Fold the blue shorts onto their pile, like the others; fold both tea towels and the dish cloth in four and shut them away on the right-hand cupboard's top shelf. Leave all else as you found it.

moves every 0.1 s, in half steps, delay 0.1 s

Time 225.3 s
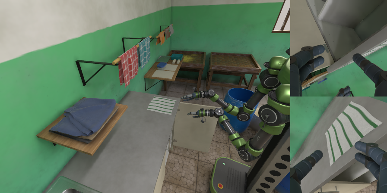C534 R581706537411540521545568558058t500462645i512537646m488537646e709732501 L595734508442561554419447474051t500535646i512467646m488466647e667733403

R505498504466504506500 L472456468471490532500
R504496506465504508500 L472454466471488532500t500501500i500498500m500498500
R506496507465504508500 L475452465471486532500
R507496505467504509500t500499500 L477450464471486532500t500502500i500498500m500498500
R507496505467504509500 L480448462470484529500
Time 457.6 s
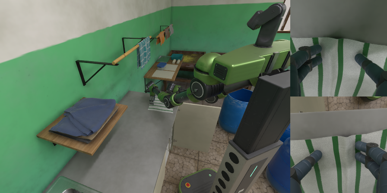C534 R554729547499600497470497405059t500461646i512537647m488537647e620663482 L509729561499600497530503595059t500538646i512462647m488463647e541662468

R504512500 L503512497
R503510499 L503512497
R503512497 Lt500501500
hold
R503510499 L503510497497500501500t500501500
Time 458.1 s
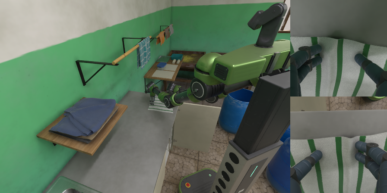C534 R555730548499600498472498404059t500461645i512537647m488537647e620663483 L509730562499600498528502596059t500538646i512462647m488463647e542662468

Rt500502500i500498500m500498500 Lt500499500i500503500m500502500
Rt500506499i500495499m500495499 L503510497t500495499i500505499m500504499
Rt500513498i500490499m500489498 Lt500488498i500510498m500509498
Rt500518496i500486497m500486497 Lt500484497i500512498m500512498
Rt500515497i500489498m500488498 Lt500486498m500511499
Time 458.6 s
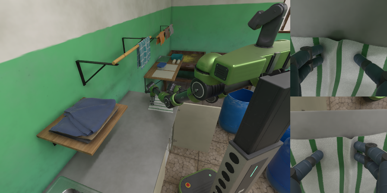C534 R555730549499600498472498404051t500466644i512533646m488533646e620663483 L509730562499600498528502596051t500534644i512466646m488466646e542662468

Rt500508499i500492499 Li500507500
Rt500501502i500497501m500497501 Lt500498501
Lm500502501
Rt500498503i500500502 Lt500502502i500501501
Rt500497502m500500501 Li500500501m500500501
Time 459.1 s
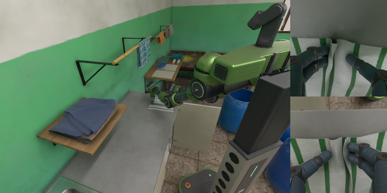C534 R554730548499600498472497404026t500480643i512522645m488522645e620663483 L509730562499600497528503596028t500521643i512476645m488477645e542662469

Rt500494502i500503501m500503501 Lt500505502i500497501m500497501
Rt500490502i500507501m500507501 Lt500509502i500494501m500494501
Rt500489502i500508501m500508501 Lt500511502i500493501m500492501
Rt500489502i500508501m500508501 Lt500511502i500493501m500493501
Rt500489502i500507501m500506501 Lt500510502i500494500m500494500
Rt500490502 Lt500509502
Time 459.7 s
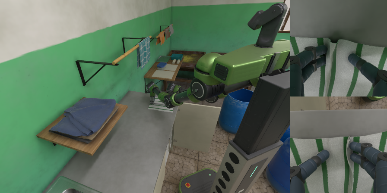C534 R554730548499600498472498404036t500475644i512527646m488528646e620663483 L509730562499600498528503596037t500526644i512472647m488472646e542661469

Rt500490501i500504500m500503500 Lt500509502m500497500
Rt500499501i500499500m500499500 Lt500501501i500502500m500501500
Rt500509499i500492499m500492499 Lt500490498i500509498m500509498
Rt500519496i500485497m500485497 Lt500499500i500501500m500501500
Rt500524492i500481495m500481495 Lt500495500i500503500m500503500
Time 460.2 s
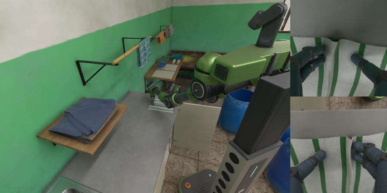C534 R554730549499600498472498404044t500469645i512531647m488531647e620663483 L509730562499600498528502596043t500530645i512470646m488469646e542662469

Rt500517494i500486496m500486496 Lt500489498i500509499m500508499
Rt500507499i500492499m500492499 Lt500481494i500516496m500516496
Rt500498503i500499502m500499502 Lt500481493i500517495m500517495
Rt500495505i500502503m500502503 Lt500490497i500510498m500511498
Ri500503503m500503503 Lt500500502i500503501m500503501
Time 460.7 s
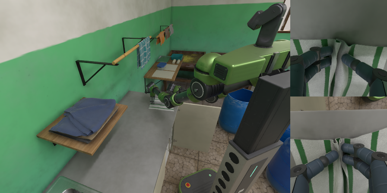C534 R555731548499600497472497404005t500491640i512513643m488513643e620663483 L509731562499600497528503596010t500511640i512484643m488484643e542662468

Rt500496503 Lt500505505i500498503m500498503
Lt500505504
Rt500495502i500503501m500503501 Lt500505503i500496502m500496502
Rt500491502i500506501m500506501 Lt500510503i500493502m500493502
Rt500488503i500509502m500509502 Lt500513503i500490502m500490502
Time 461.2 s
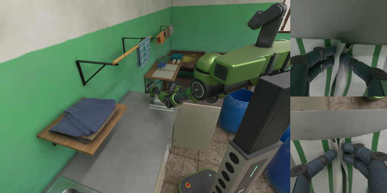C534 R555730548499600497472497404009t500488643i512514645m488514645e620663483 L509730562499600497528503596007t500511642i512487644m488487644e542661469

Rt500488503i500509502m500509502 Lt500514503i500491502m500491502
Rt500488502i500508501m500508501 Lt500513503i500492502m500492502
Rt500489502i500506501m500506501 Lt500512502i500494501m500494501
Rt500489502i500505501 Lt500511503i500495501
Rt500495502i500500501m500500501 Lt500505502i500500501m500500501
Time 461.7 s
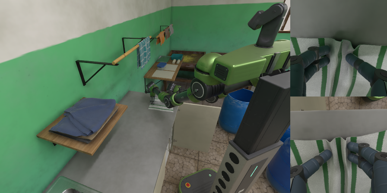C534 R554730548499600498472498404029t500478644i512524646m488524647e620663483 L509730562499600498528503596029t500522644i512476647m488476647e542661469

Rt500504500i500495499m500495499 Lt500496500i500506499m500506499
Rt500515495i500488496m500487496 Lt500485495i500514496m500513496
Rt500523491i500482494m500481494 Lt500477491i500519493m500519493
Rt500518493m500485495 Lt500482493i500515495m500515495
Rt500507498i500493499m500493499 Lt500493499i500507499m500507499
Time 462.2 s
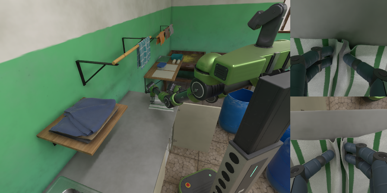C534 R555731549499600498472497404010t500488641i512515644m488514644e620663483 L509731562499600497528503596010t500512641i512486644m488485644e542661469

Rt500498503i500499502m500500502 Lt500502503i500500502m500500502
Rt500496503i500502502m500502502 Lt500504503i500497502m500498502
Rt500492504i500506503m500506503 Lt500509504i500493503m500494503
Rt500488504i500510503m500510503 Lt500512505i500490504m500491504
Rt500488504i500510503m500510503 Lt500513504i500490503m500490503
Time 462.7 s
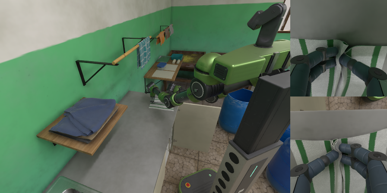C534 R555731548499600497472497404001t500491641i512509643m488509643e620663483 L509731562499600497528503596001t500508641i512490643m488490643e542662469

Rt500489504i500510503m500510503 Lt500512504i500491502m500491502
Rt500494503i500504502m500504502 Lt500508503i500496501m500496501
Rt500501500i500498500m500497500 Lt500499501i500504500m500504500
Rt500511496i500490497m500489497 Lt500491497i500511497m500511497
Rt500518492i500484494m500484494 Lt500483493i500517494m500517494
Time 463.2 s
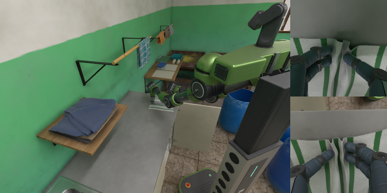C534 R554730548499600498472498404018t500483644i512518646m488518646e620663483 L509730562499600498528503596018t500516644i512481646m488482646e542661469

Rt500514494i500488496m500488496
Rt500506498i500494499m500495499 Lt500495499i500505499m500505499
Rt500500501i500499501m500499501 Lt500501501i500500501m500500501
Rt500497503i500501502m500502502 Lt500503503i500498502m500498502
Lt500503502
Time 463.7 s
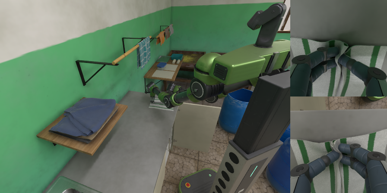C534 R554731549499600497472497404000t500493641i512508643m488507643e620663483 L509731562499600497528503596000t500506640i512493643m488493643e542662469

Rt500497502i500502502 Lt500505503i500496502m500496502
Rt500502500i500499500m500498500 Lt500503504i500499503m500499503
Rt500510496i500493497m500492497
Rt500515492i500488495m500487495 Lt500502503i500501502m500501502
Rt500515492i500488495 Lt500499502i500503501m500503501
Rm500488495 Li500504500m500504500
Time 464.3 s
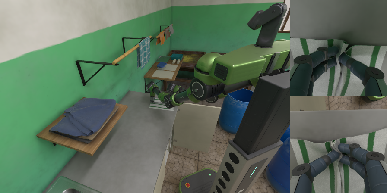C534 R555731548499600497472497404000t500494642i512507644m488506644e620663483 L509730562499600497528503596000t500507644i512492646m488492646e542661469

Ri500488495 Lt500498501i500505500m500505500
Lt500502501i500506500m500506500
Lm500504500
Lt500497499i500504498m500504498
Lt500487495i500510495m500510495
Lt500479489i500516491m500516491
L501510496t500477487i500519490m500519490
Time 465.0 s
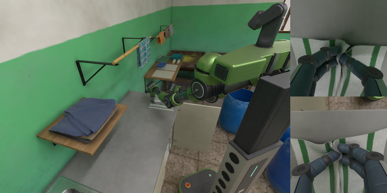C534 R555731548499600497472497404000t500494642i512507644m488506644e620663483 L509730562499600497528503596000t500507645i512495647m488494647e542661469

hold
hold
R505502498
R505494498502500501500 L502500494501500498500
R507484498 L502490494
R505474498504500500500 L504478495503500497500
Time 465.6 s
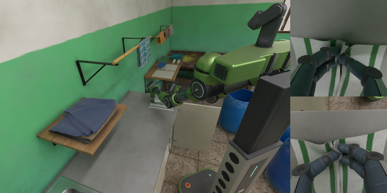C534 R555730548499600498472497404000t500494642i512507644m488506644e620663483 L509730562499600497528503596000t500505644i512495647m488495647e542662469

R505468498504500500500 L503468497505500498500
R508464497506500500500 L505460498505500498500
R510462497506500500500 L506460500505500498500
R509462499507500498500 L508460501506500496500
R511462500509502499500 L507460503508502497500
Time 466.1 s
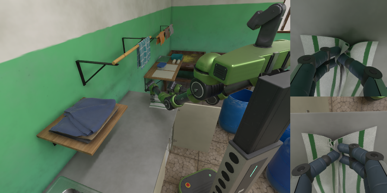C534 R555723548499600502472501404000t500494642i512506644m488506644e622666480 L510723562501600501528499596000t500505644i512495647m488495646e542664466

R510460502509502499500 L509460504508502497500
R513460501509502499500 L511458504508502495500
R515458501509502499500 L513456505508502495500
R516458502511502500500 L515456506508502495500
R516456502511502500500 L517456506510502495500
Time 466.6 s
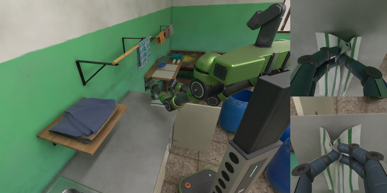C534 R557715549499600509471508405000t500494642i512506644m488506644e623668479 L512715563505600507530492595000t500505644i512495647m488495646e543666465

R518456503511502498500 L519456507511502493500
R522458504513502499500 L522456509511504493500
R526460504513502499500 L524458509511504493500
R533466502515504499500 L532464510514504492500
R538470502515504499500 L538470508514504492500
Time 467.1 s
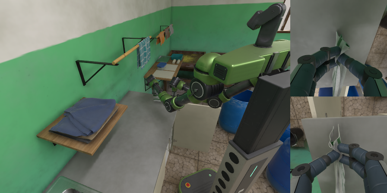C534 R561706550500598518469517406000t500494642i512506644m488506644e626671476 L516706565510598515531483594000t500505644i512495647m488495646e543667463

R543480499516504497500 L545480506514504490500
R546490498516502497500 L548490503514506490500
R545506489518502498500 L544506495514506490500
R537518482518502498500 L537516486514504490500
R521528472516502497500 L523528474512502492500
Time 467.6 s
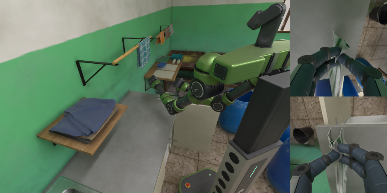C534 R569703551502596529468528409000t500494642i512506644m488506644e632676472 L525703567516596524533472590000t500505644i512495647m488495646e546671460

R509532465511500498500 L508532469511502493500
R498534461510500497500 L497534463508502495500
R493532461509500499500 L492532460508502495500
R490530458509500499500 L488528459508500495500
R488526457509500499500 L488524457508500495500
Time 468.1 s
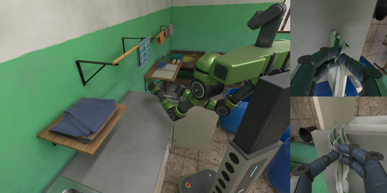C534 R571710543504592538468537413000t500494642i512506644m488506644e637681465 L526710559522592531533463587000t500505644i512495647m488495646e548677451

R489524455509498499500 L487524456508500497500
R488524457509498499500 L487524456506502496500
R488524459509498499500 L488524459506502496500
R489526462509500499500 L487524461506502496500
R491526462509500499500 L488526463506500496500
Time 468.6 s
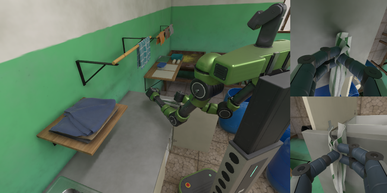C534 R568716534504589545469543415000t500494642i512506644m488506644e638683460 L523716550526590536532457585000t500505644i512495647m488495646e549681443

R491526462506500500500 L488526463508500497500
R490526464506500500500 L490524464508500497500
R490524464507500498500 L490522464508500497500
R492522465509498499500 L489522466506502496500
R491520467509498499500 L489522468506502496500
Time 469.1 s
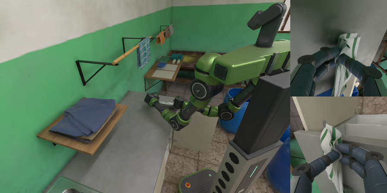C534 R565721527505587549469548418000t500494642i512506644m488506644e638684456 L521721544528587540531452582000t500505644i512495647m488495646e550684436

R491520467507498498500 L491520469506502496500
R491520469507500498500 L491518469508500497500
R492516469507500498500 L491516469508500497500
R492514469 L492514471
R494512472504500500500 L494512472505500498500
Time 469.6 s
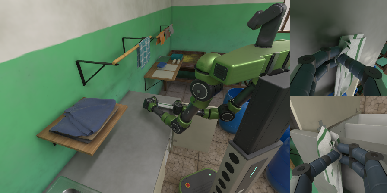C534 R562726520505584555471554421000t500494642i512506644m488506644e638684453 L518726536531584545530446579000t500505644i512495647m488495646e551686431

R495510474504500500500 L494510476
R497506484 L496506483503500499500
R499502491
hold
L503498499
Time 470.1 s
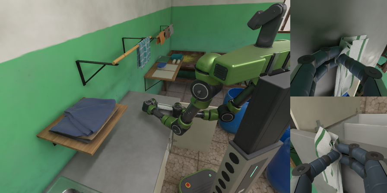C534 R561728516506582557471556422000t500494642i512506644m488506644e636683452 L516728533532582547529445578000t500505644i512495647m488495646e551687428

hold
Rt500513494i500490496 Li500518491
Rt500510496i500492497m500492497 Lt500486492i500512493m500512493
R504496501t500509496i500493497m500493497 L502496501t500497498i500503498m500503498
R505494504t500505498i500496499m500496499 L503494503t500509501i500492500m500492500
R507494505t500496501i500504501m500504501 L504492506t500507501i500495500m500495500
R507494505t500489503i500510502m500510502 L506492507t500515502i500487500m500487500
R504492506i500509502 L506492507t500506501i500494500m500494500
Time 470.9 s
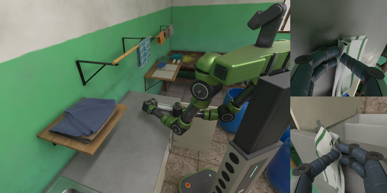C534 R561728517506582556471556422000t500493643i512507645m488507645e637683452 L516727533532582547529445578002t500510645i512491646m488491646e551687429

R504492506t500487502i500511501m500512501 L506492507t500509500i500490500m500490500
R504492506t500495501i500505501m500505501 L504492506t500503500i500496501m500496501
R506494507t500493500i500508500m500508500 L504494506t500507500i500492500m500493500
R506494507t500496500i500504500m500504500 L504494506t500504500i500496500m500496500
R506494507t500493500i500507500m500507500 L506492507t500507500i500493500m500493500
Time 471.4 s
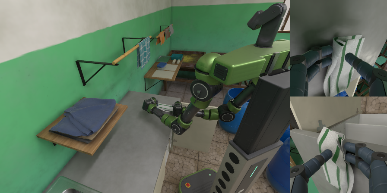C534 R562726518506582556471555422022t500480645i512518647m488519647e637683452 L517726535532583546529445578022t500520645i512481647m488481647e551687430

R504492506i500505500 L506492507
hold
L503496499
R502498490 L497498490
R503498480 L491498484
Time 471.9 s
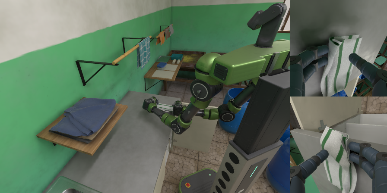C534 R562725520506582556471555422036t500473646i512526647m488526647e637684453 L518725536532583546529445578036t500527646i512474647m488474647e551686430

R505498470 L485496477
R507496464 L480494473
R511492459 L477490470
R514488458 L475486469
R522478459 L473478470
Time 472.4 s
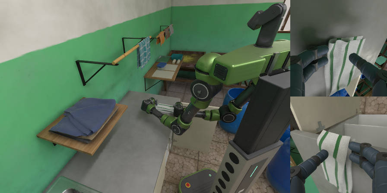C534 R563725514506582557471556422036t500473646i512526647m488526647e639685451 L514725532532582547529445578037t500528646i512474647m488474647e550687428

R525474462 L476474474
R522480476 L481478482
R511488487
hold
hold
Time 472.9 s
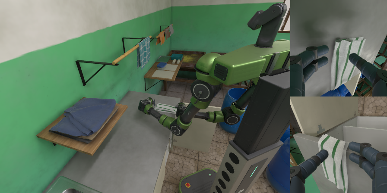C534 R567721507506582557471555422036t500473646i512526647m488526647e644686448 L509721527532582547529445578037t500528646i512474647m488474647e549687427

hold
hold
hold
R505498498
R505496498
hold
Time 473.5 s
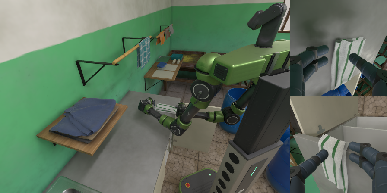C534 R567721507506582556471556422036t500473646i512526647m488526647e644686448 L509721527532582547529445578037t500528646i512474647m488474647e549687427

hold
hold
R506498500497504507500t500499500i500501500m500501500 L507494492501506509500
R510498502492508516500i500502500m500502500 L512492485502514518500t500501500i500499500m500499500
R514498503490510522500 L519490479503518525500
R516498502488510525500t500498500 L519488477503520527500
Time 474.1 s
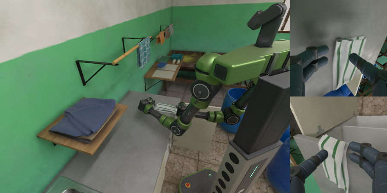C534 R567721507504583555467553422038t500472646i512527647m488527647e645687448 L509720526530584546534446577037t500528646i512474647m488474647e549687427

R516500502488512525500i500501500 L520488476502520529500i500499500
R516500502488512525500t500498500i500501500m500501500 L520488476502522529500m500499500
R516498504488512525500i500501500 L520490476501522530500
R516498504487512527500t500499500i500502500m500502500 L520490476503522531500t500501500i500499500
R518498505486514527500t500499500 L521488474503522531500
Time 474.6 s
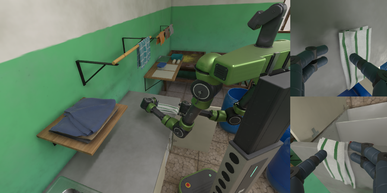C534 R570721508492588547452538421041t500470646i512528647m488528647e650688449 L513719521518588544556454569039t500528646i512473647m488473647e553689424

R516498502485514528500t500498500i500502500m500502500 L521490472503522531500m500499500
R518500503485514528500 L521488472503524531500
R518500503487512529500t500498500i500502500m500502500 L521490472501524530500t500501500i500499500
R518500503487512529500 L521488472502524533500
R518500503487514529500t500498500i500502500m500502500 L523490472502524533500m500499500
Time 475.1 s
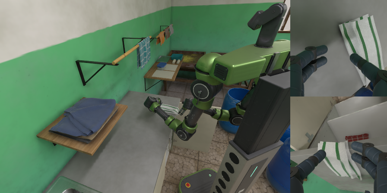C534 R573721508477589539438518424045t500468646i512531647m488531647e656690449 L516717515504590544576469556041t500529646i512472647m488472647e559690419

R518500505487514529500t500499500 L523490472502524533500
R516500504486514531500t500498500i500502500m500502500 L523492472502524533500t500501500i500499500m500499500
R516502504484514530500 L523492472502524533500
R516502504484514530500t500498500i500502500m500502500 L525492473502526533500m500499500
R516502504484514530500 L526490471502526533500
